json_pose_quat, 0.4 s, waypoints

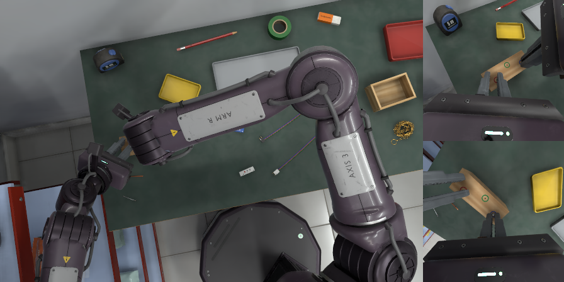R 519 -189 73, 6 1 -100, 7 -100 0, 5. L 584 -130 75, 11 -64 -76, -99 -16 0, 14. Camera 355 -184 950, 7 -8 -99, -83 -56 -1
{"right": {"position": [0.519, -0.189, 0.073], "rotation": [0.002, -0.999, -0.036, -0.030], "gripper": 0.005}, "left": {"position": [0.584, -0.130, 0.075], "rotation": [0.225, 0.715, -0.606, 0.265], "gripper": 0.014}}

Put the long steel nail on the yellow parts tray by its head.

{"right": {"position": [0.533, -0.188, 0.071], "rotation": [0.001, -0.999, -0.036, -0.034], "gripper": 0.006}, "left": {"position": [0.583, -0.129, 0.065], "rotation": [0.222, 0.718, -0.607, 0.259]}}
